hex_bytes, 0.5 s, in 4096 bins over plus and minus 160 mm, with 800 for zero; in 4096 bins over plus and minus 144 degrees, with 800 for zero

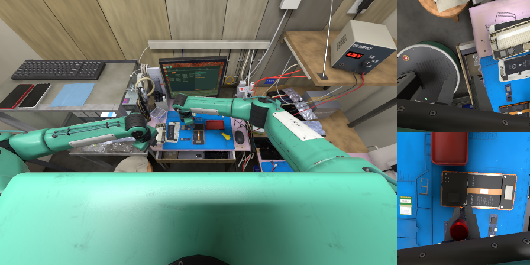R -35 695 451, 24 97 3, 22 -2 -97, 6. L -236 630 272, 0 100 0, 41 0 91, 26. Base. Head 0 60. Camera 765, 0 87 50, 100 0 0

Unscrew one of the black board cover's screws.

8237D2810731801B52FFE800800800800800800C3A800800800800800
